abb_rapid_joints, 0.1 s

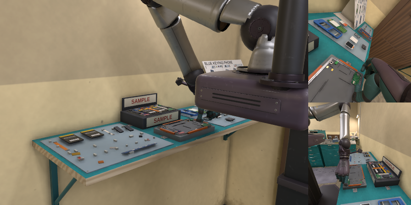R joints -12 70 -42 112 40 3 49, 398 -262 33, 0 0 -100, -5 -100 0, 25, tips 16 19 107, 17 74 107, 6 44 74, -10 41 64, -21 39 58. Torso joints 822. Base. Camera -255 677 355, 70 -68 -21, -69 -72 3
MoveAbsJ [-12.4,70.1,-41.9,112.2,40.0,3.3,48.8], vmax, fine, tool0;
g_MoveTo 25.4;
Set_thumb [16.4,18.6,106.8];
Set_index [16.8,74.5,107.3];
Set_middle [6.4,43.6,73.9];
Set_ring [-10.2,40.6,63.6];
Set_little [-21.4,38.8,58.2];
Set_torso [822.2];
Set_base [0.0,0.0,0.0];

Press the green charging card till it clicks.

MoveAbsJ [-12.5,69.9,-42.1,112.3,40.0,3.5,48.7], vmax, fine, tool0;
g_MoveTo 25.3;
Set_thumb [16.5,18.3,106.8];
Set_index [17.2,73.9,107.5];
Set_middle [6.5,43.7,73.9];
Set_ring [-10.2,40.6,66.0];
Set_little [-20.7,38.9,58.9];
Set_base [-0.1,0.1,0.0];
